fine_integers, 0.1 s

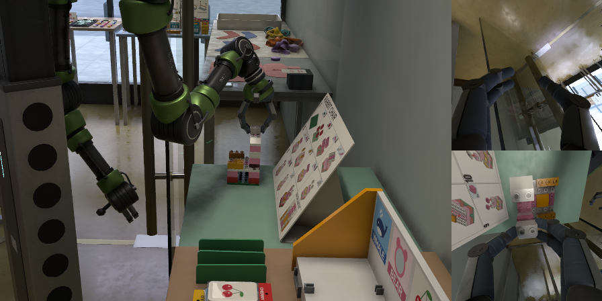R 535 -51 917, -3 2 -100, -78 62 4, 25, tips 0 -21 144, 12 21 146, -12 21 146. L 242 270 577, 43 46 -78, -19 89 42, 41, tips 0 29 145, 12 -28 147, -12 -28 147. Base. Camera -406 -1196 1436, 54 75 -37, 81 -58 2
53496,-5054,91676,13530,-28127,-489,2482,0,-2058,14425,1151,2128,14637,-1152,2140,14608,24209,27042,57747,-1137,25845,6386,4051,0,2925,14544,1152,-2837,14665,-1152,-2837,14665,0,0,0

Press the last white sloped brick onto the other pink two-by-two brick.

53436,-4947,91400,13543,-28163,-536,980,0,977,13003,1152,-742,13350,-1151,-626,13333,24203,27044,57749,-1130,25840,6410,4082,0,2949,14561,1152,-2893,14616,-1152,-2893,14616,4,-1,-1
